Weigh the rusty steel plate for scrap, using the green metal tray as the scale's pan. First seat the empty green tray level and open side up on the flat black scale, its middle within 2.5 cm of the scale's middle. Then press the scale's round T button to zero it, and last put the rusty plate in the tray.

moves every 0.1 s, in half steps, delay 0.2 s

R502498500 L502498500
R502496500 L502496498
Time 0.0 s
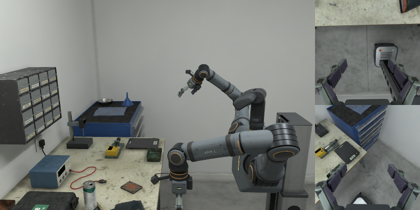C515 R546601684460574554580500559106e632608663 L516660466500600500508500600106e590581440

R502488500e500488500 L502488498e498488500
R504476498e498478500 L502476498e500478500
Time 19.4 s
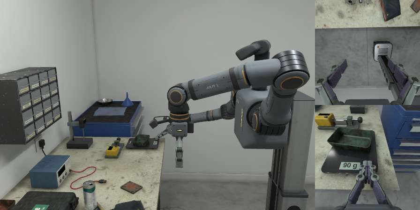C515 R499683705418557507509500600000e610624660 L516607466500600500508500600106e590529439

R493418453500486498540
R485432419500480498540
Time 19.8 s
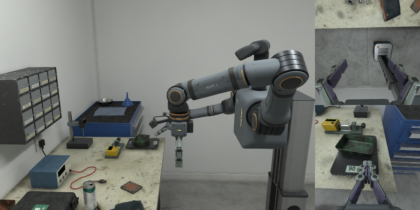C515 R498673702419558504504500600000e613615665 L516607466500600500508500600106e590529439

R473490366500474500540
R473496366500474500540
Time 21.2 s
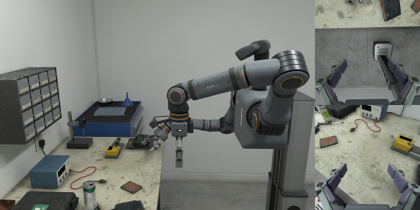C515 R481669626428560465456499590106e604642643 L516607466500600500508500600106e590528439

R473498368500474498500
R473498368500474498500
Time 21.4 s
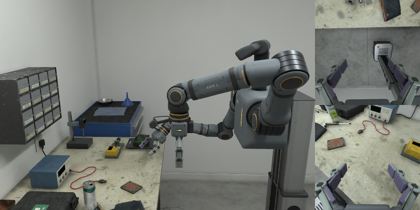C515 R479669615431560460450499587106e599647634 L516607466500600500508500600106e590528439

R473500370500474498500
R475500370500476500500
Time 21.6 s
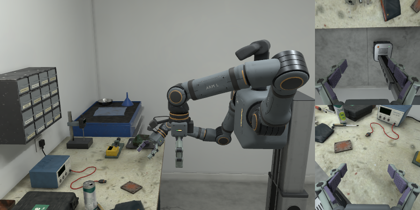C515 R477669604434561456444500583106e594651624 L516607466500600500508500600106e590528439

R476502372500476500500
R478508374500476500500
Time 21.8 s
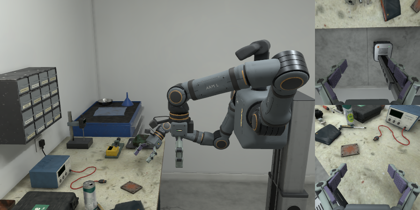C515 R474669593438561451438500578106e588653614 L516607466500600500508500600106e590529439

R479518384500476498500
R484530409500478498500
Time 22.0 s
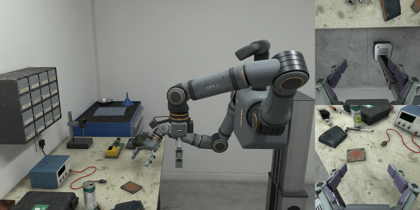C515 R472669581442561447432500574106e584653605 L516607466500600500508500600106e590529439

R489536439500484498500
R497528470500490500500
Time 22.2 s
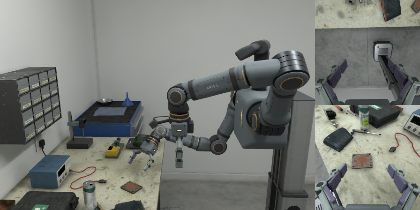C515 R470671571446561443427500568106e580652597 L516607466500600500508500600106e590529439

hold
hold
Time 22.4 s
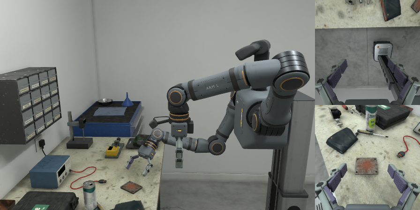C515 R468674564450562439423500564106e577650593 L516608465500600500508500600106e590529439

hold
hold
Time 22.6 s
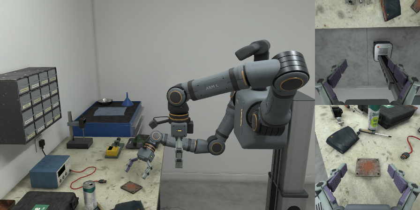C515 R468676562451562439422500563106e577650593 L516608466500600500508500600106e590529439

hold
hold
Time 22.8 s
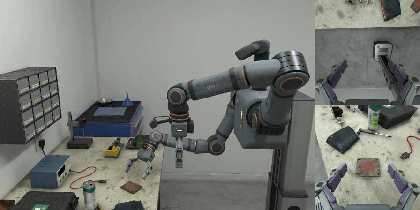C515 R468676562451562439422500562106e577650593 L516607466500600500508500600106e590529439

R502498504
R501498506
hold
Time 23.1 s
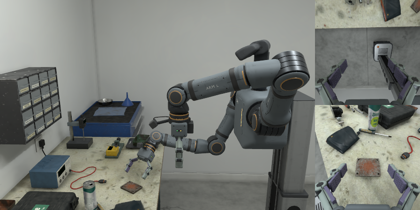C515 R468676562451562439422500563106e577650593 L516608466500600500508500600106e590529439

hold
R502498504
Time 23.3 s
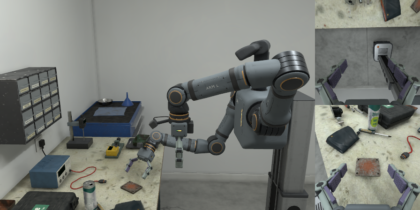C515 R468676563451562439422500563106e577650593 L516608466500600500508500600106e590529439

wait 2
R495516492
R486534483
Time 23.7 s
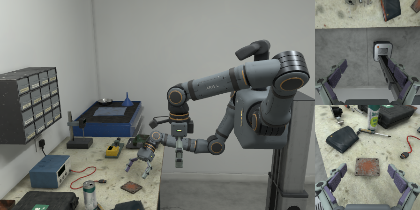C515 R468676563451562439422500563106e577650593 L516608466500600500508500600106e590529439

R477554476
R477558474
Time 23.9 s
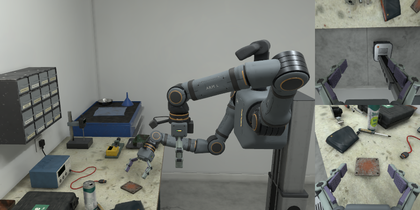C515 R468676563451562439422500563106e577650593 L516607466500600500508500600106e590529439

R482552480
R489536487
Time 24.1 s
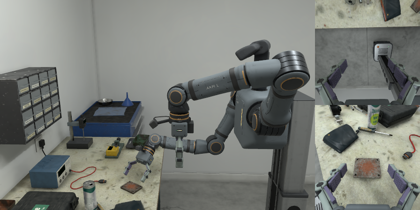C515 R466681561451562438422500562106e575649592 L516607466500600500508500600106e590529439

R497518494
R502506500
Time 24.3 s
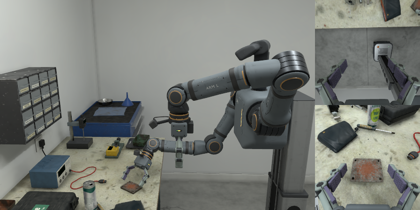C515 R464686558451562438422501562106e573648591 L516608466500600500508500600106e590529439

hold
R502498502500500500460
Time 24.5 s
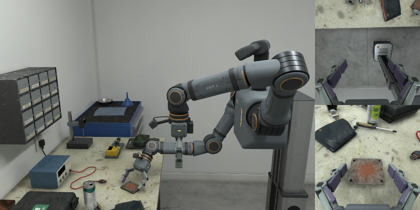C515 R463688558451562438422500562106e572648591 L516608466500600500508500600106e590529439

R502498502500500500460
R502498502500500500460
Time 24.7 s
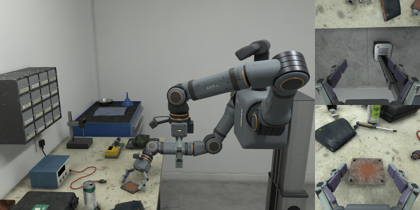C515 R463688558451562439422500563106e572648591 L516607466500600500508500600106e590529439

R502498502500500500460
R502498502500500500460
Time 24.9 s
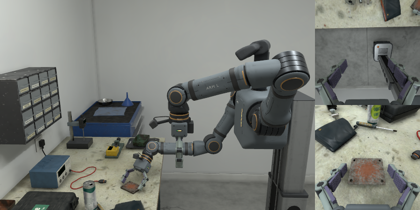C515 R463689558451562439422500563103e572648591 L516607466500600500508500600106e590529439

R500498502500500500490
R500498502500500500490
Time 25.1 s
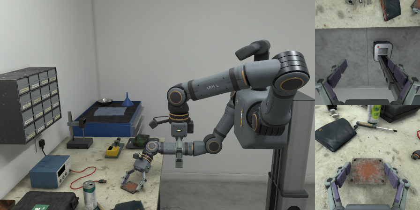C515 R463688558451562438422500562090e572648591 L516608466500600500508500600106e590529439

R500498502500500500490
hold
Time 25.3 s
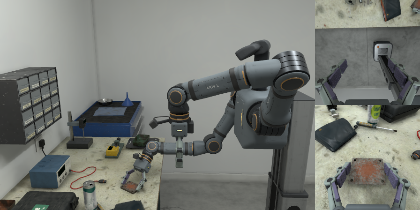C515 R463688558451562438422500562090e572647591 L516607466500600500508500600106e590529439

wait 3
R501478510500506500500
R502454520500512500500
R502422540500518502500
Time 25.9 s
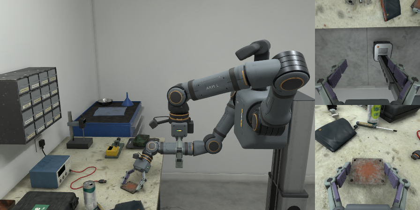C515 R463688558451562438422500562090e572647591 L516607466500600500508500600106e590529439

R506402558500522502500
R508406588498522502500
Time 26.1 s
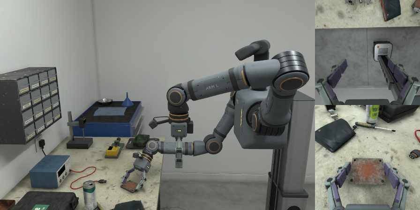C515 R463686559450562440424500565090e573648591 L515608466500600500508500600106e590529439

R508426610498518500500
R509456630498512500500
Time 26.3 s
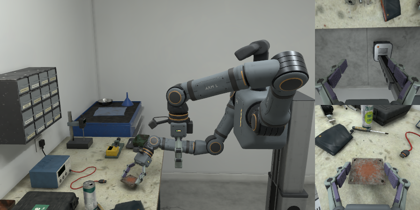C515 R463679563446562443428500569090e575649591 L515608466500600500508500600106e590529439

R507476638500508500500
R508488640500508500500
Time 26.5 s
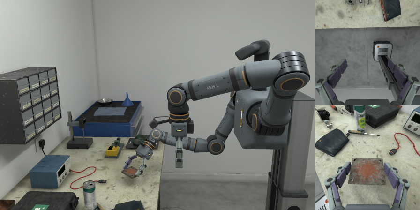C515 R464672571442562447432500573090e577650596 L516607465500600500508500600106e590529439

R510494640500508500500
R511496638500510502500
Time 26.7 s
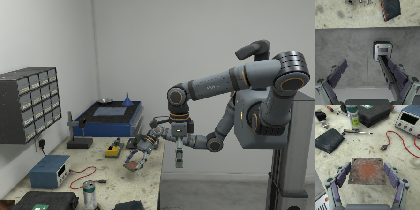C515 R464670583441562448434501575090e577650605 L516608466500600500508500600106e590529439

R512496640502512502500
R509496638502516502500
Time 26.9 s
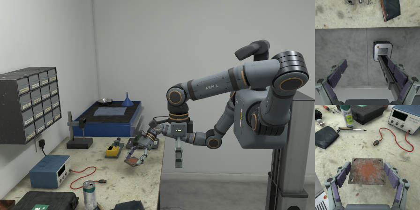C515 R464670595440562449436501577090e578649614 L516608466500600500508500600106e590529439

R510496640502522500500
R509496638500528500500
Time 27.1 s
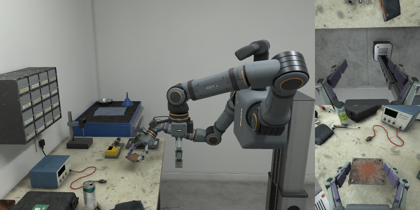C515 R465670606438562451438501578090e580647622 L516607466500600500508500600106e590529439

R510496640500532500500
R509496638500536500500
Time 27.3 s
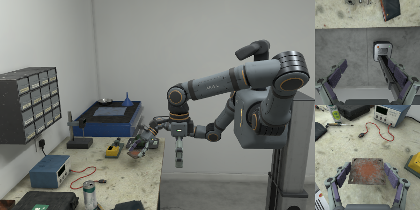C515 R465670618436562454442500582090e582645629 L516607466500600500508500600106e590529439

R509496638502540500500
R511496636502544500500
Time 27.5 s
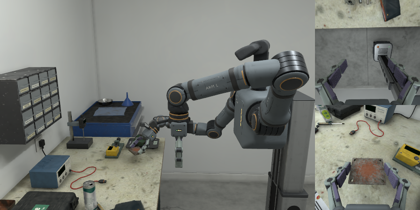C515 R466670630432562460450501586090e584642635 L516607466500600500508500600106e590529439

R511496632502546500500
R511498630500548500500
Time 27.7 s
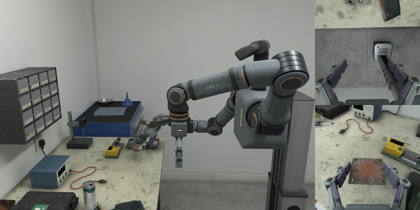C515 R466670642428562468460501591090e586640640 L516607466500600500508500600106e590529439

R510498628500548500500
R510498626502548502500
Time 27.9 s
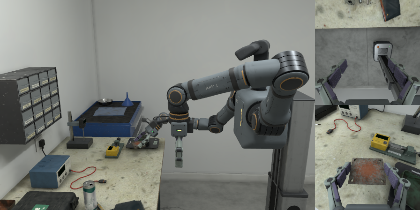C515 R467670654425562478472501596090e589638644 L516607466500600500508500600106e590529439

R510498624502548502500
R509504620502546500500
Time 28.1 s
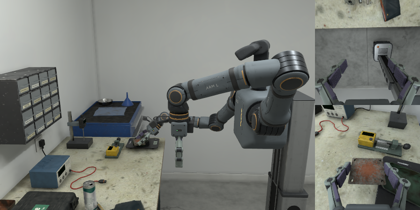C515 R468670665423562488486501599090e590636646 L516607466500600500508500600106e590529439

R508506610502542500500
R508510590502536500500
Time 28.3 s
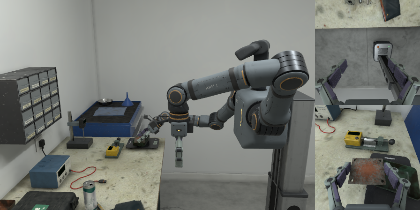C515 R468670676422562499500501600090e590634648 L516607466500600500508500600106e590529439

R507508564502528500500
R506504536
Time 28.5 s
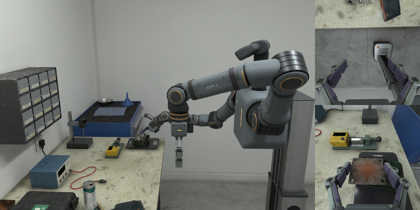C515 R469671686422562509512501599090e588633648 L516607466500600500508500600106e590529439

hold
hold
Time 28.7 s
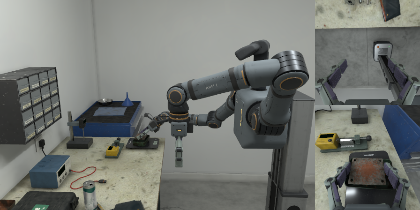C515 R469673693423562517521500598090e587632648 L516607466500600500508500600106e590529439

hold
hold
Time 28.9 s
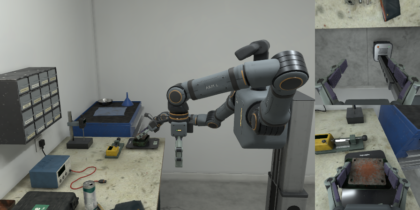C515 R469673695424562519524500597090e586632648 L516607466500600500508500600106e590529439

hold
R504492496
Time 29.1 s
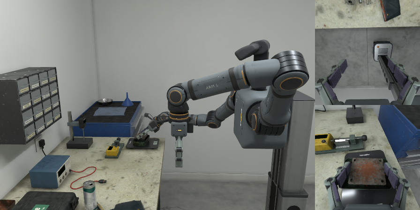C515 R469673695424562519524500597090e586632648 L516607466500600500508500600106e590529439

R503492494
hold
R503494494
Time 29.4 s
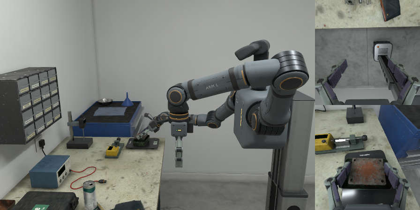C515 R469673695424562519524500597090e586632648 L516607466500600500508500600106e590529439

hold
hold
